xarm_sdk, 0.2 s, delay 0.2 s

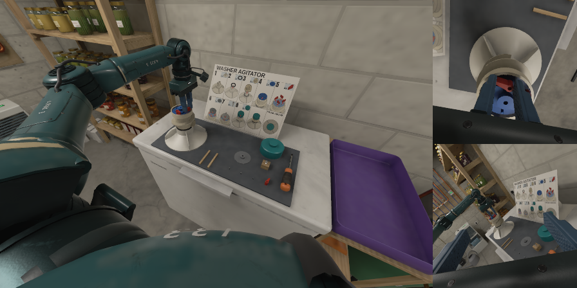R 402 -224 1223, 50 86 -7, 80 -49 -35, 110. L 535 410 1033, 0 0 -100, -100 0 0, 25. Camera 102 39 1356, 63 34 -70, 47 -88 0
right.set_servo_cartesian([401.6, -223.7, 1223.0, -100.6, -68.8, -20.4])
right.set_gripper_position(850)
left.set_servo_cartesian([535.4, 410.1, 1032.6, -179.9, 0.1, -90.1])
left.set_gripper_position(197)

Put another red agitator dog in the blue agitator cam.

left.set_servo_cartesian([535.4, 410.1, 1030.6, -179.8, 0.1, -90.1])
left.set_gripper_position(274)
